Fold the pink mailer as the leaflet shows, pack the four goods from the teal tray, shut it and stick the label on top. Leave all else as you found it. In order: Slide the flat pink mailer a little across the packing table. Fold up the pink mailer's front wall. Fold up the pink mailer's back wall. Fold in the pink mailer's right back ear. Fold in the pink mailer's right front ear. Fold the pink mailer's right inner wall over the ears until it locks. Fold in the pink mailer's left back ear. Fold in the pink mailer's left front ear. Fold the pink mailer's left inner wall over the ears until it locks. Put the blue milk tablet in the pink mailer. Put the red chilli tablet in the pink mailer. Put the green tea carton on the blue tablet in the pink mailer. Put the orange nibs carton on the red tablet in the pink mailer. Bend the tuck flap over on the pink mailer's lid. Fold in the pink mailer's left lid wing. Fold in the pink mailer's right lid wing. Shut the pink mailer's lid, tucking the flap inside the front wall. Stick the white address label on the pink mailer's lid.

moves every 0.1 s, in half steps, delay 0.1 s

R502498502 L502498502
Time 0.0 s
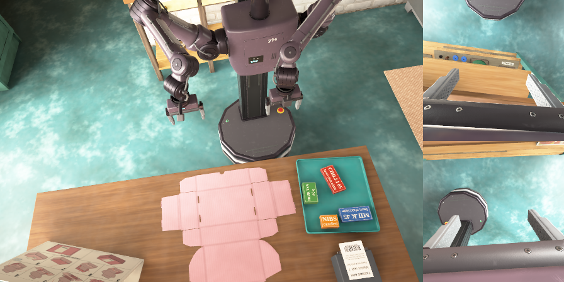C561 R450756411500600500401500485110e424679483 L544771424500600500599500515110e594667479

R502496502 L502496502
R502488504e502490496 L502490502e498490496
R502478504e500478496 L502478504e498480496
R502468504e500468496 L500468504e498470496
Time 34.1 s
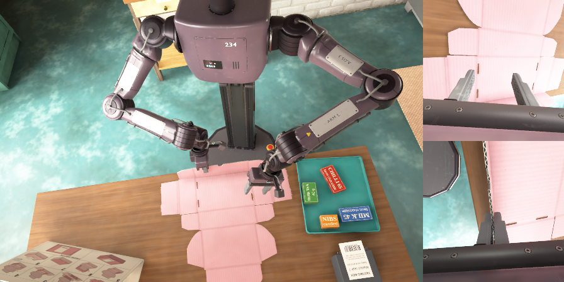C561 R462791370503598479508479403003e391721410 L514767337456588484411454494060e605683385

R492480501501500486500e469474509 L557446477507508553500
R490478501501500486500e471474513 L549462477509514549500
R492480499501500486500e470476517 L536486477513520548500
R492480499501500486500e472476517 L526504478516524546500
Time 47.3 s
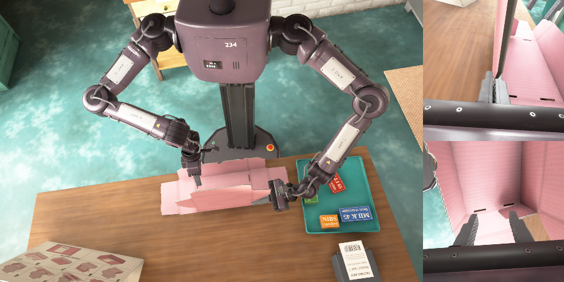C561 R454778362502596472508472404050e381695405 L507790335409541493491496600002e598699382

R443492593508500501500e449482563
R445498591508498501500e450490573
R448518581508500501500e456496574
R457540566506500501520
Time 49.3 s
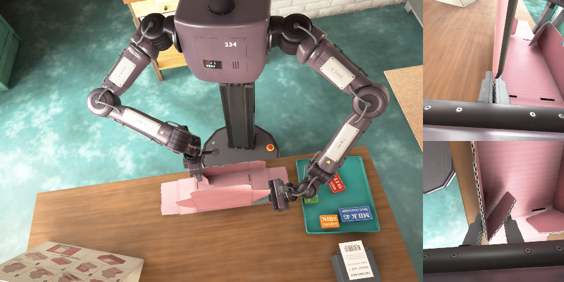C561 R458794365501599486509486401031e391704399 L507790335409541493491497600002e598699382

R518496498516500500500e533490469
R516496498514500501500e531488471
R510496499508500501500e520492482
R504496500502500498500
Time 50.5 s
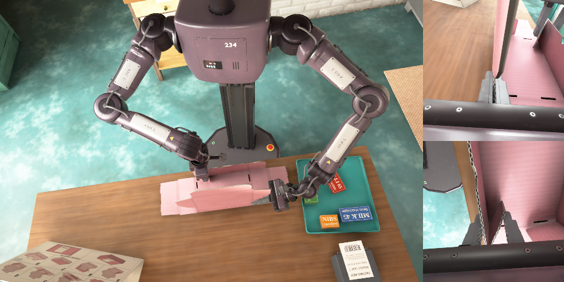C561 R462788365500600496509496400031e396695392 L507790335409540493491496600002e598699382

R468426515489502489500e442458536
R441460528480504480500 L498500504498502498500
R424486537473504473479
R420498538473504473500
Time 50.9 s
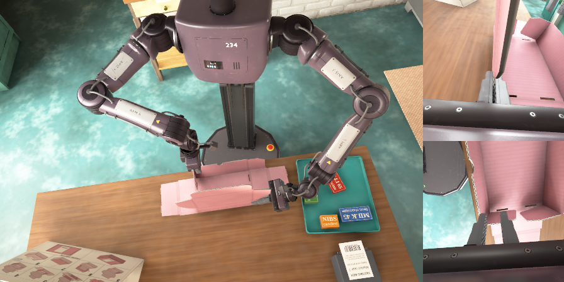C561 R453776368511598485506485401015e376690410 L507790335409541494491496600002e598699382

R426502537473504473500 L500496502
R433510531471506471500 L506496501500500504500
R433522526469510469500 L508494501499500510500
R443542510467512469500 L508492501497500512500
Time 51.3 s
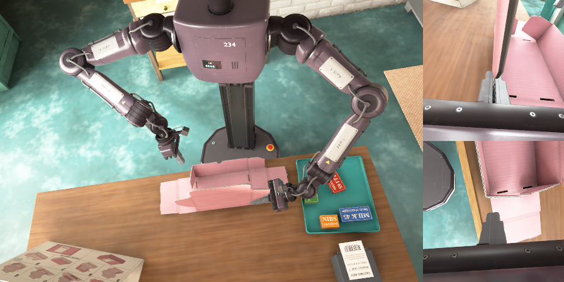C561 R437777375530588464496464407000e362687450 L507789335408539494492496600002e598700382

R454560495467514467500 L506490501497500512500
R463570486469516467500 L506492501499500512500
R470568479473514469500 L506492501499500512500
R486548462482508478500 L506490501497500512500
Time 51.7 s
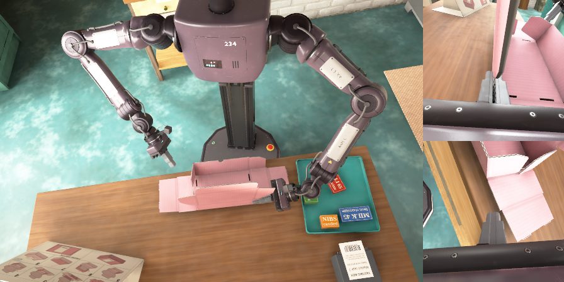C561 R428790374543568441475447419000e363690454 L508788335405531494492496600002e598703384

R499526446491504485500 L506490503497500512500
R506512444497502490500e507524450 L506492503497500514500
R507508454499502494500e508520457 L506492503499500512500
R505502472
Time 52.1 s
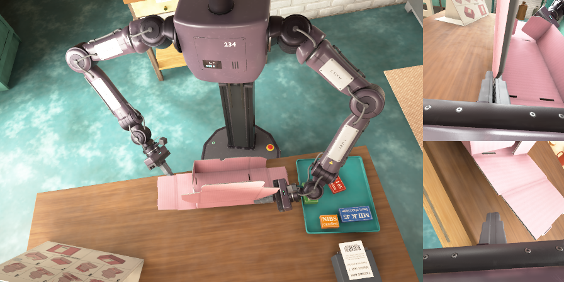C561 R427796363549560436467445423000e364696445 L509786335403523493492496600002e598706385

L502496502498500504500
hold
hold
hold
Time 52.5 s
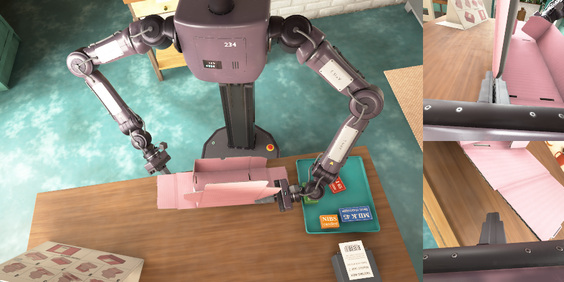C561 R427796361549559436466445424000e364696444 L510786335402521493492496600002e598707386

hold
R502500502
R502500502 L502498502
R502500502
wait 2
R504492500500500498500 L496504502501500494500
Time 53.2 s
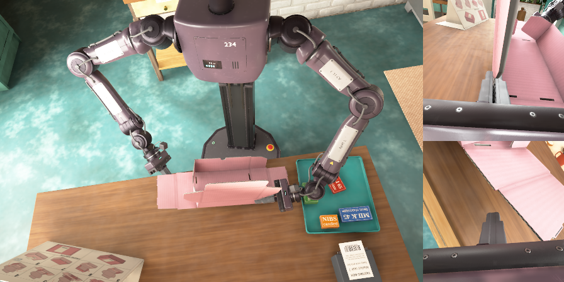C561 R427797361549559436466445424000e364697444 L510786335402521493492496600002e598707386

R508488499503498494540 L494510501503500486500
R510486497503498492540 L492512499506500482500
R508484497503498492540 L492512499506500482500
R512482499505496494540 L490512499506502482500
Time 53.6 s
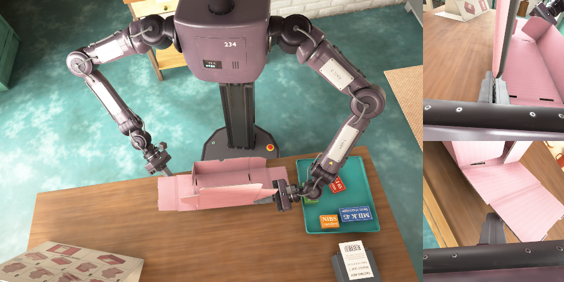C561 R429794360552558438465448422012e364696444 L508788335406532494491493599002e598703383

R514480499507494495540 L492514501504502482500
R516480500509492493540 L498508502501502486500
R516482502511490493535
R516482504511490495500
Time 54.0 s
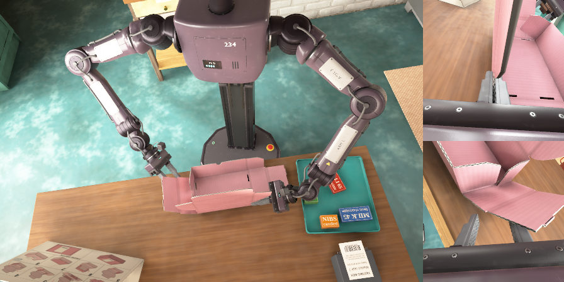C561 R432790360558559445467455417069e364694444 L507790334408540495491491599002e597700381

R518480504508492497500
R521482514508492499500
R524486524508492501500
R523488530506494505500
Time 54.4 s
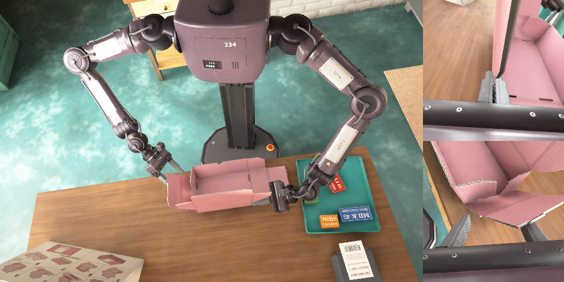C561 R436787362562562451471461413076e363692444 L507790334408540496491491599002e597700381

R525490531505494507500
R529490529503496508500 L500500502
R536490524503496512500
R542490518502496516500
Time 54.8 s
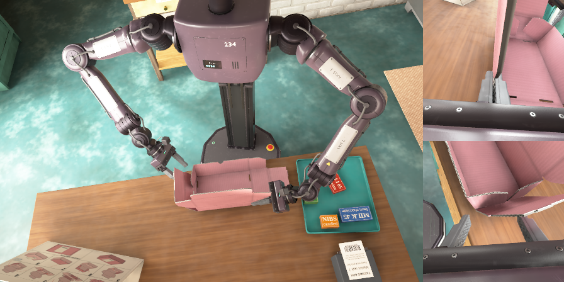C561 R442785368559568456477462410076e363691445 L507790335409540496492491599002e597700381

R545490509500498520500
R543492496500498520500
R536494481500498520500
R529496469498500518500 L500498502496500500500
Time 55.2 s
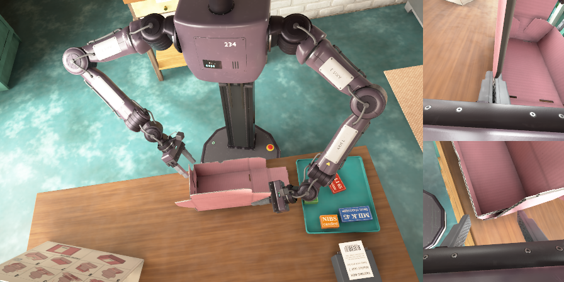C561 R450783368550575457483460410076e365693438 L507790335409540496492491599002e597700381

R526498464498500516500e518508436 L500498504494500499500
R529502471502498518500 L497498506492498499500
R534506481506494523500 L495498508492500499500
R535510491509488527500
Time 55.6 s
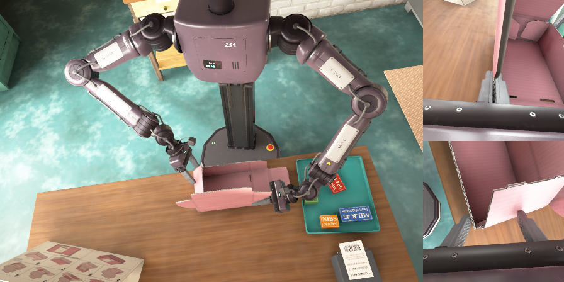C561 R456784361539582458489459410076e369695423 L508790334409541493490495599002e598699382

R528516497509484531500
R516522502509476535500
R504526504507468535500
R491524509501460530500
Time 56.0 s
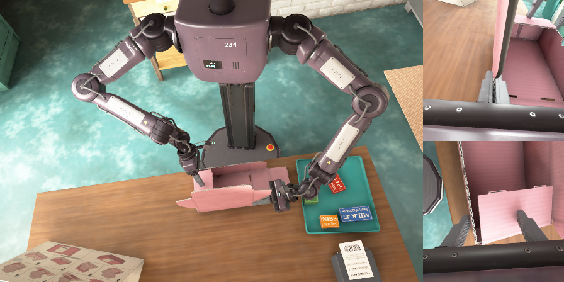C561 R461787361523592468513464408076e379695407 L508790335409541493491496600002e598699382

R479520512495452526500e514486479
R472516515494450523500 L495498506498500500500
R472514515492448523500 L498498504
R475512508491446525500
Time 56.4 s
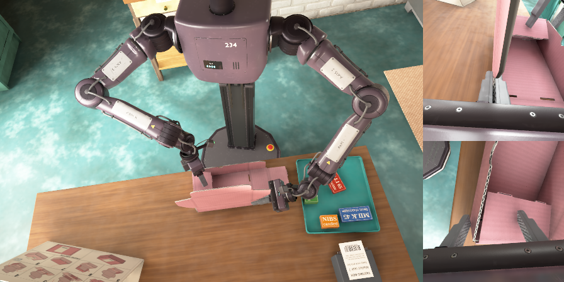C561 R457790362515594470550466420076e381692405 L507790335409541494491496600002e598699382

R478512498491446525500
R483510486489444525500
R486506475489440525500e514478479
R489504469489440525500e514476477
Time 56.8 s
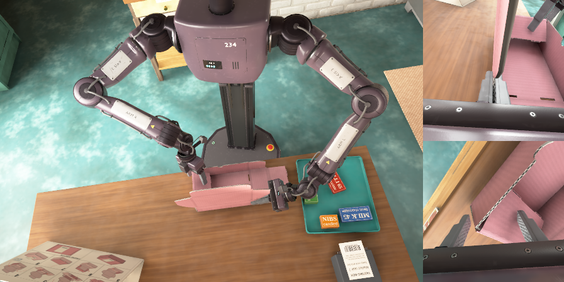C561 R453792360511594467584473452076e382689402 L507790335409541494491496600002e598699382

R489502467488442523500e514480483
R489502473490454519500e512482485
R490502481492466515500e513488487
R495502491495482508500
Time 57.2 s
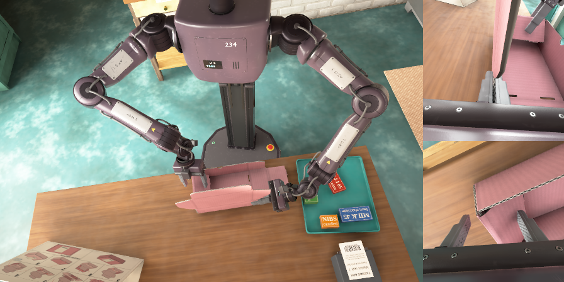C561 R452792353510593464599486491076e385685399 L507790335409541493490496599002e598699382

hold
R496500502500500502500
hold
hold
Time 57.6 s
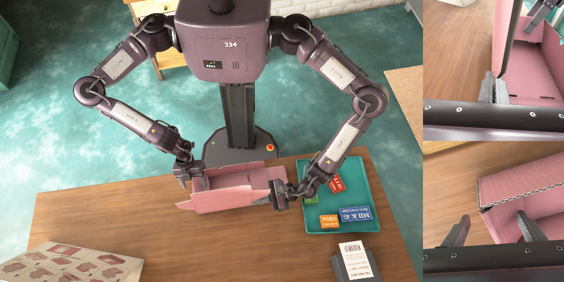C561 R451792353510592463599488496076e385685399 L507790335409541493490496599002e598699382

R505502488496496502474
R511506475493492505500
R513508469491490507500
R513508467491488507500
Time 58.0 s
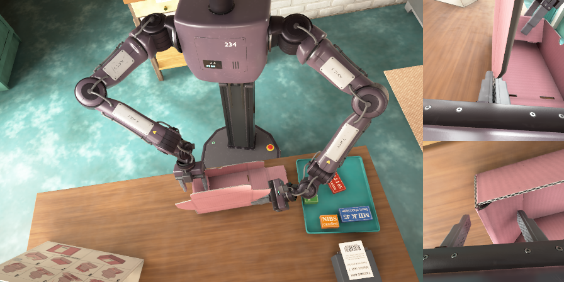C561 R453793349509592461600490501075e388685396 L507790335409541493490496599002e598699382

R507512473493490509500
R500518480493492509500
R493524489495496510500
R486524497497498508500
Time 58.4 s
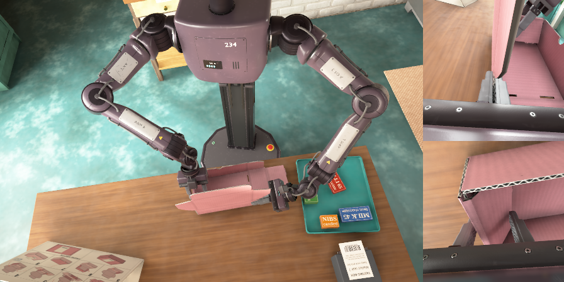C561 R455796343507590457600497508050e392688393 L507790335409541493490496599003e598699382

R490514501499500506500
hold
hold
R498500502500500500460
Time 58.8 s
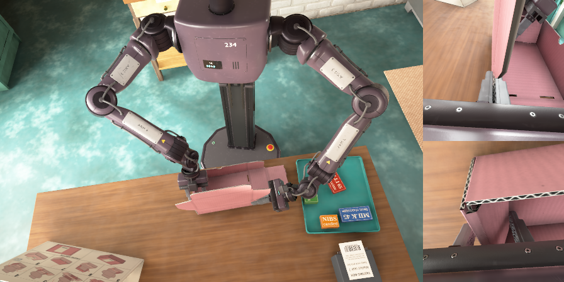C561 R453799343503590456600500509050e393688392 L507790335409541493490496599003e598699382

R498500502500500500460
R498500502500500500460
hold
R498498502498500500464
hold
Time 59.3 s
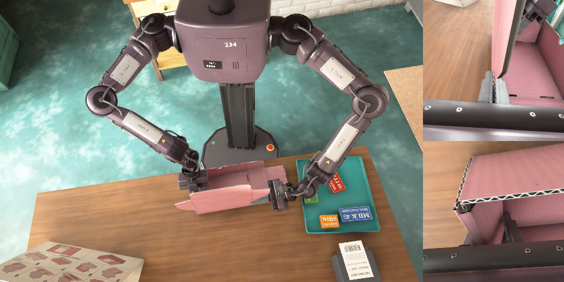C561 R453799343505590457600499509025e393688393 L507790335409540493491496599003e598699382

hold
hold
R504500498
hold
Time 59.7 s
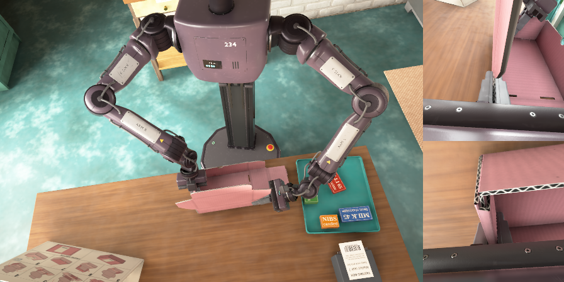C561 R453798343504590458600500509009e392688393 L508790335409541493491497599002e598699382

R502498498
R502496498
R504494498
hold
R504492498
hold
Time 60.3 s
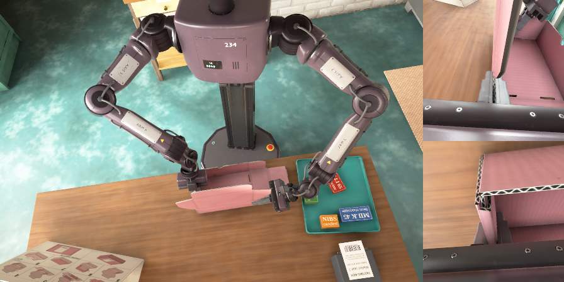C561 R453798343504590457600500510009e392688393 L508790335409540493491497600002e598699382

hold
hold
R504498498494502499508
R504502500490502499500
R504506498488502499500
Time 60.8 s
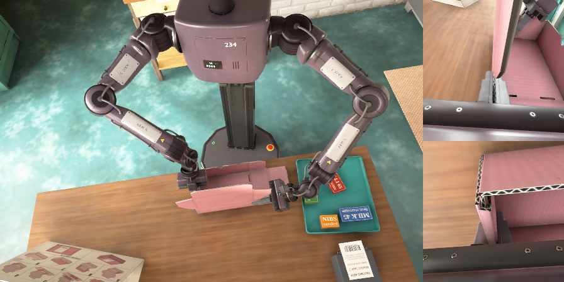C561 R453798343504590456600500510009e392688393 L507790335409541493491497600002e598699382

R506510499484502498500e497522506
R506514501484502498508e495530510
R506518501484502498500e495532510
R506518503486502499500 L494500503500502500500
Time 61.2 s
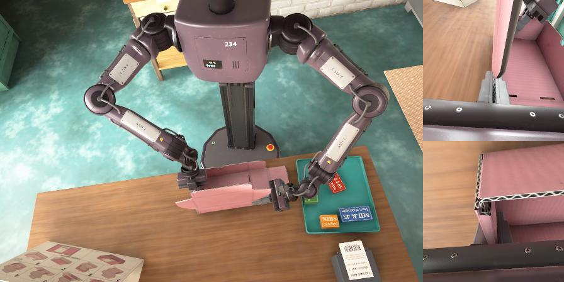C561 R453798343504588452600500510010e390691395 L508790335409541493490497599002e598699382

hold
hold
L498500502500500500500
hold
R506518505
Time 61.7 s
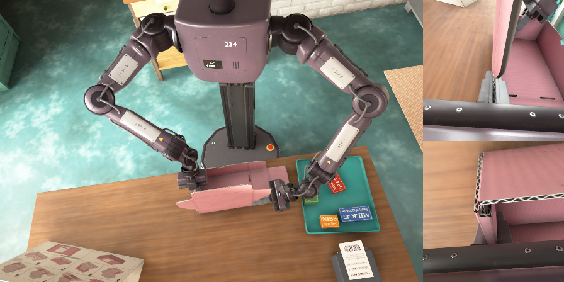C561 R453798343504588452600500510010e390691395 L508790335409541493490496599002e598700382

L498498502
hold
hold
L500500502
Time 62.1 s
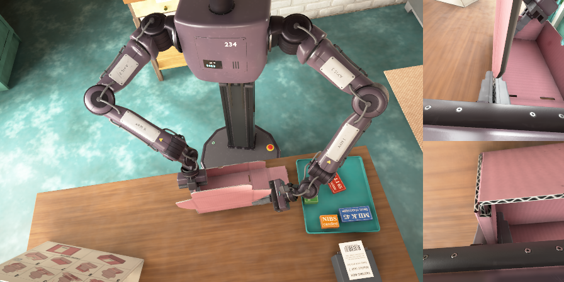C561 R453798343504588452600500510010e390691395 L508790335409541493490496599002e598700382

hold
hold
R504510502494500499490 L500500502500500500540
R502502502498500500500 L500500502500500500540
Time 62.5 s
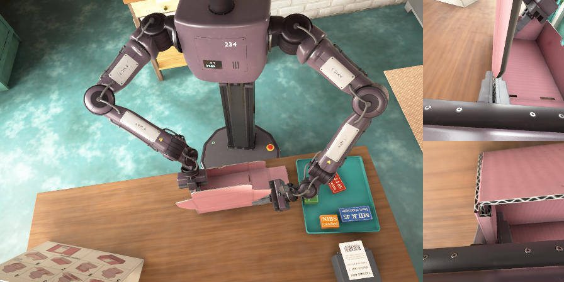C561 R453798343504588452600500510010e390691395 L508790335409540493490496599002e598700382

R502500502498500500500 L500500502500500500540
L500500502500500500540
L500498502500500500540
L500496502498502500531
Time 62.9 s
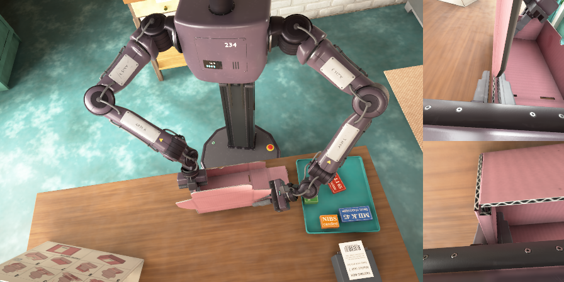C561 R453798343504588453600500510009e390691395 L508791335409541493490496599027e598700382

L516498506498502498500
L531498511499502494500
L545498513497500494500e524486520
L553498513495500491500e529486527
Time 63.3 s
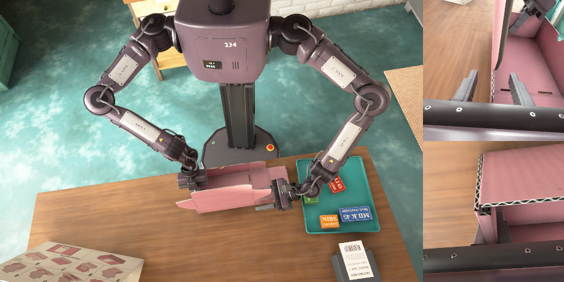C561 R453798343504588453600500510009e390691395 L512790336410543493491498600050e602697385

L548502523496498481500e531478529
L535502530497496470500e531468529
L516506538498494460500e529472531
L502508542496492455500
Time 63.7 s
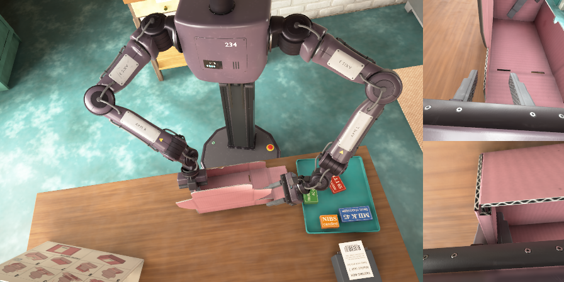C561 R453798343504588453600500510009e390691395 L522791341419558489489502599050e609691392

L492508541494490455500
L486508539494490455500
L478508538492492455500
L473506533490492455500
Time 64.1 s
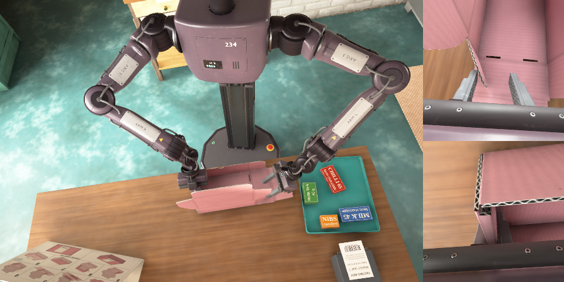C561 R453798343504588453599500510009e390691395 L520793350444581481484511598051e609689392

L465506525488492457500
L458506518486492458500
L451504509487494465500
L446504501489494471500
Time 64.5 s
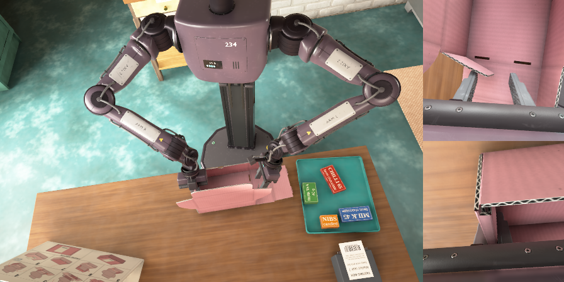C561 R453798343505588453599500510009e390691395 L513794354473592471484526595050e595691377

L443502488490496477500
L446500479491498485500
L454500473493498493500
L465502472494498497500
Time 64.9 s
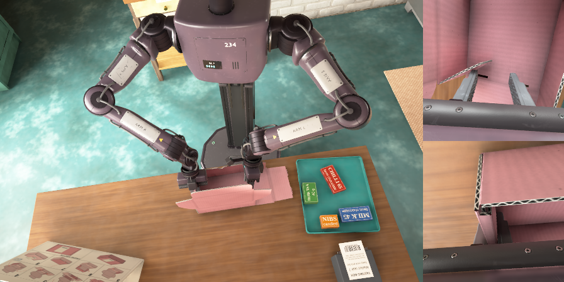C561 R453798343504588453600500509009e390691395 L502794351488592464487535593050e576695366

L479500484496498500500e471500489
hold
hold
L500500500
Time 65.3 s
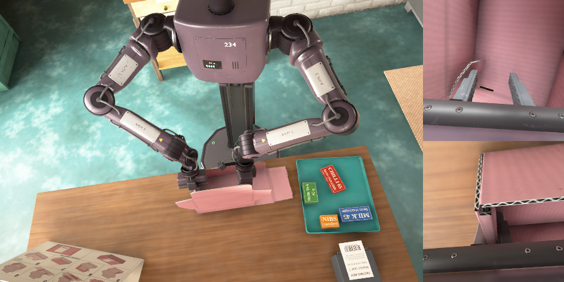C561 R453798343504588453600500509009e390691395 L498795348489592461486537592050e573695365

L502496502500500500460
L505478509504502500460
L506458517510502501460
L511438527514496501500
